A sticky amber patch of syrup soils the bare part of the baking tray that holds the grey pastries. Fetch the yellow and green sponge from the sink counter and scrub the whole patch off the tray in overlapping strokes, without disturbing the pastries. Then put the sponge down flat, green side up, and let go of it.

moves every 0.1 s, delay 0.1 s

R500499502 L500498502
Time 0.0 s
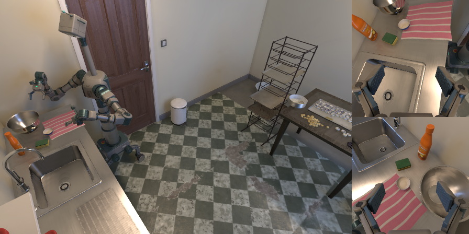C540 R203750612498562421400492496096e193790684 L296764553431566530560530574096e397766569

R505502489500501500500e498496500
R512506469500503500500e495489499
R515510456499504500500e499488491
R516511453499504500500 L501499501
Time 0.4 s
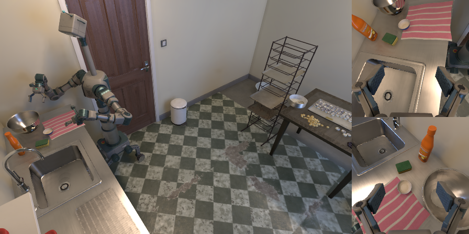C540 R207753600495562422400492500096e192787683 L296764553431566530560529574096e397766569

R517511453499504500500
R518511453499504500500
R518512453499504500500
R517512454498505500500
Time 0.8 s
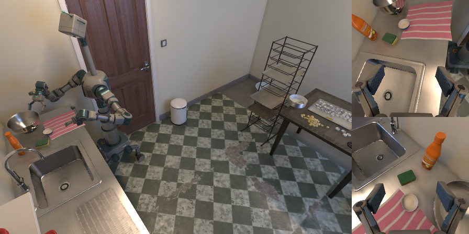C540 R213758581491562422400492505096e197786674 L296764553431566530560529574096e397767569

R515516458498508500500e525502473
R514521462498513500500e521500478
R512524470498516499500e510493486
R509525480498518499500e504490490
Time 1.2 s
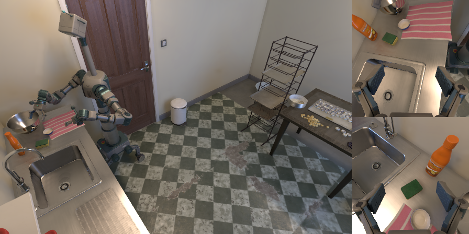C540 R220768561478561424403493523096e206784662 L296764553431566530560529574096e397766569

R505525488498519500500e505492491
R503525493498519500500e507494491
R502524497498518499500e509495490
R501524499499518499500e510496490
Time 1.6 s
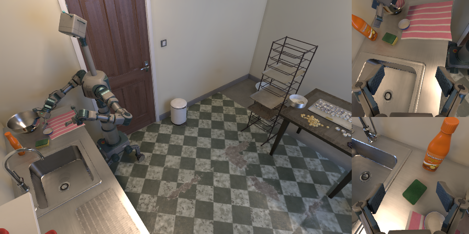C540 R222779557460559430412494546096e208781659 L296764553431566530560529574096e397766569

R501524500499518500500e512496489
R501523501499518500500e512495489
R501523502499518499500e513492487
R501523502499517499500e515492486
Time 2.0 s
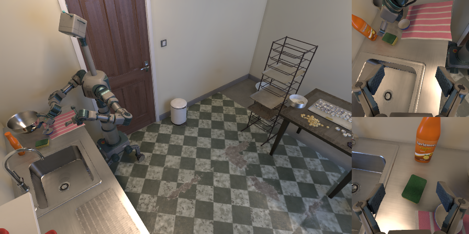C540 R222790556443558442427496569096e212779655 L296764553431566530560529574096e397766569

R501523502499518499500e519493484
R502523502499518499500e522495484
R502523502499518499500e525497484
R502523502499518499500e527496484
